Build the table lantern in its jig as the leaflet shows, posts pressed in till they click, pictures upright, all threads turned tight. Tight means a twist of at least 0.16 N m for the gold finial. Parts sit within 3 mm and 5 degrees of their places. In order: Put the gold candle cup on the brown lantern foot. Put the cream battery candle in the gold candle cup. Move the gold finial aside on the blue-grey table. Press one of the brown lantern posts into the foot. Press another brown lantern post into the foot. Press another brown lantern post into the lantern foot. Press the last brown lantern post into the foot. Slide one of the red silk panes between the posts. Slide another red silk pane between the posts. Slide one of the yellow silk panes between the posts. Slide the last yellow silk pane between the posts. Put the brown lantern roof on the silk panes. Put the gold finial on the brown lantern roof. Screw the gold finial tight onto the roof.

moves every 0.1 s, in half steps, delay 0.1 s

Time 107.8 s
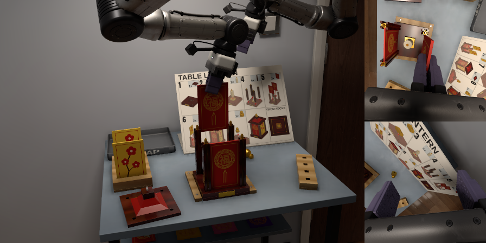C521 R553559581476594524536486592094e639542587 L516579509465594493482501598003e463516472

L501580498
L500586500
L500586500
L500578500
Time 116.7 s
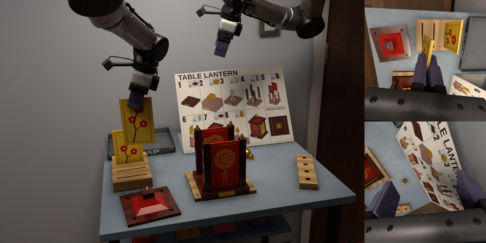C521 R529559571471594518514486598094e613541596 L464579502465593504506498600003e458496432

L594450501498554499500
L602460500498558499500
L611470500498560499500e497480524
L615476499498562499500e500486535
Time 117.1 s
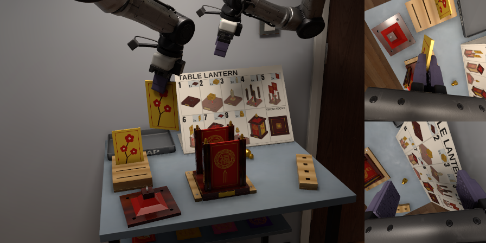C521 R529559571471594518514486598094e613541596 L485570501469593517545499589003e457491434

L615482501498564499500e500490542
L613488499498564499500
L613490499500562500500
L611494498500560500500
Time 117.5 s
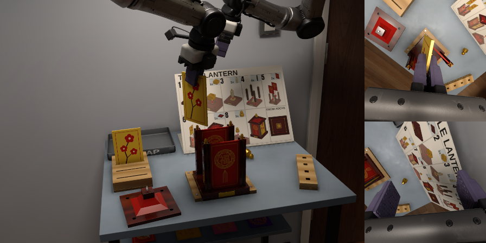C521 R529559571471594518514486598094e612541596 L509567501479594528580500560003e458490444

L607498499500560500500
L601506497498556499500
L580518497498544499500
L557526498500530500500
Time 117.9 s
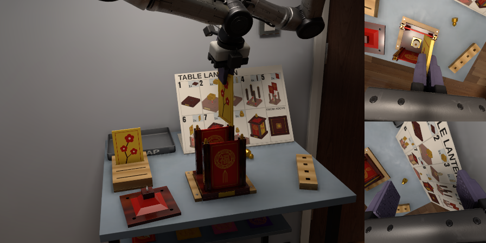C521 R529559571471594518514486598094e612541596 L529568501491594534597500525003e463494458

L528520498500516500500
hold
L500500500
hold
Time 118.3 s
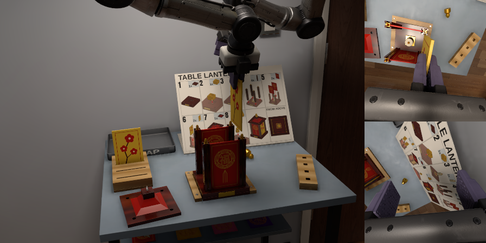C521 R529559571471594518514486598094e612541596 L533571500493594534598500518003e464496461

hold
L499506502
L499514502502500501500
L499518502
L500518500
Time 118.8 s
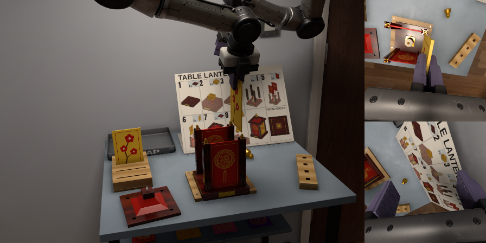C521 R529559571471594518514486598094e612541596 L533573501493594535598500518003e465498461

L499516502e501518490
L500520500e501528482
L500532500e504544472
L500548500e510562461
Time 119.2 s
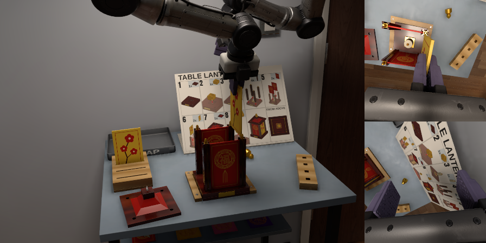C521 R529559571471594518514486598094e612541596 L533577501493594535598500518003e465504457

L500568500e514578446
L500580500e524586442
L500586500e528580448
L499586502e533572453
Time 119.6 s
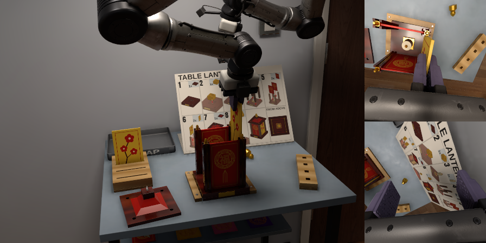C521 R529559570471594518514486598094e612542596 L533591501493594535598500519003e470520447

L499578502e531556467
L500568500e525540480
L500552500e519530487
L499536502e515526486
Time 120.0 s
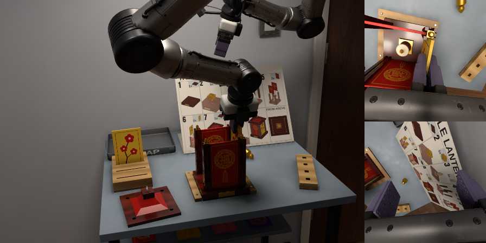C521 R529559570471594518514486598094e612541596 L533606501493594535598500519003e475529442

L499526502e513522483
L499522502e513520483
L500514500e510512488
Le504506495
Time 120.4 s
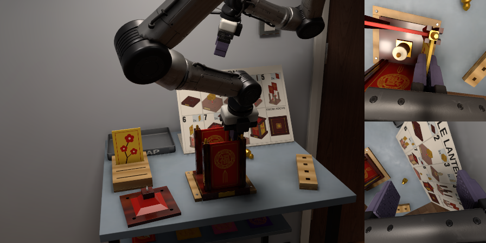C521 R529559570471594518514486598094e612541596 L533613501493594535598500518003e478534439

hold
hold
L499500502500500500525
hold
hold
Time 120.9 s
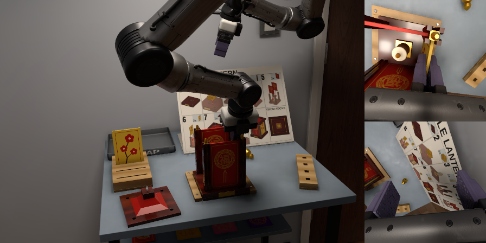C521 R529559571471594518514486598094e612541596 L533613501493594535598500518003e478534439

hold
hold
hold
hold
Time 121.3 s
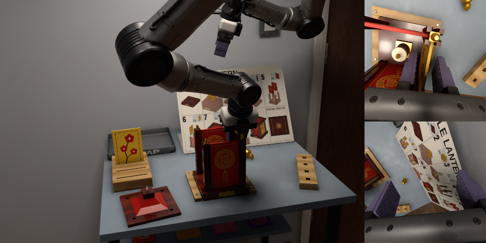C521 R529559571471594518514486598094e612541596 L533613501493594535598500518028e478534439

hold
L500474500
L498444499
L493420502500498500500
L486416504500494500500
